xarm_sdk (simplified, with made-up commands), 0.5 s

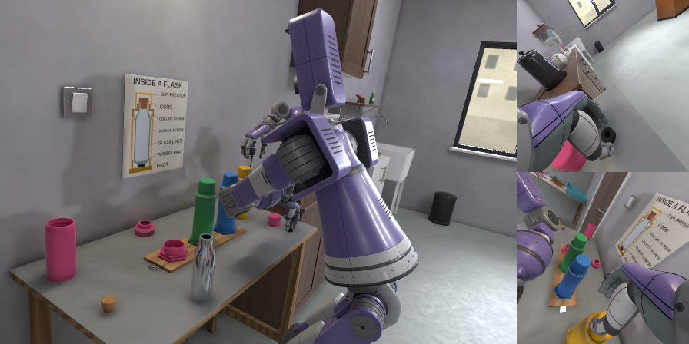R 446 -240 297, 0 0 -100, 54 84 0, 47, tips 15 16 124, 24 78 125, 6 78 125, -10 41 66. L 259 -296 22, 0 0 -100, 0 100 0, 35, tips 15 -22 124, 24 -72 125, 6 -72 125, -10 -40 66. Base. Camera -240 931 571, 47 -85 -24, -85 -51 13
right.set_servo_cartesian([445.9, -240.0, 296.6, 179.9, 0.0, 147.5])
right.set_gripper_position(416)
right.move_thumb(15.5, 15.6, 124.1)
right.move_index(24.0, 77.5, 124.8)
right.move_middle(6.3, 77.6, 124.9)
right.move_ring(-9.8, 40.6, 66.1)
left.set_servo_cartesian([259.2, -296.1, 21.9, -179.9, 0.1, 179.7])
left.set_gripper_position(306)
left.move_thumb(14.9, -22.4, 124.1)
left.move_index(23.6, -71.7, 125.4)
left.move_middle(6.2, -72.2, 125.3)
left.move_ring(-9.8, -40.0, 65.5)
base.move(0.0, 0.0, 0.0)

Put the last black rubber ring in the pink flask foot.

right.set_servo_cartesian([445.9, -240.1, 296.4, 179.9, 0.0, 147.6])
right.set_gripper_position(413)
right.move_thumb(15.5, 15.4, 124.1)
right.move_index(24.0, 77.7, 124.8)
right.move_middle(6.6, 77.0, 124.9)
right.move_ring(-9.8, 40.7, 65.6)
left.set_servo_cartesian([258.6, -295.7, 11.5, -179.9, 0.1, 179.8])
left.set_gripper_position(83)
left.move_thumb(14.9, -28.9, 124.1)
left.move_index(23.6, -62.1, 125.3)
left.move_middle(6.1, -62.7, 125.3)
left.move_ring(-9.8, -40.0, 66.8)
base.move(0.0, -0.1, 0.0)
